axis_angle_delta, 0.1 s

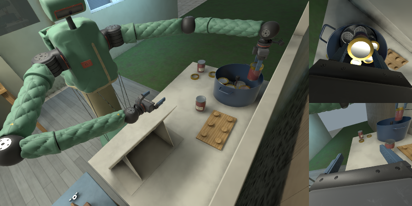R 602 139 992, -17 98 -14, 99 17 0, 110. L 909 716 1022, 0 0 -100, 49 -87 1, 71. Base. Camera 1180 -261 1621, -60 40 -70, 66 74 -14

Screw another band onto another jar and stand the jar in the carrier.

right position: 0.0 0.0 0.0; rotation: -0.07 0.03 1.00 0.2; gripper: 11.0
left position: -0.1 0.0 -4.8; gripper: 6.2
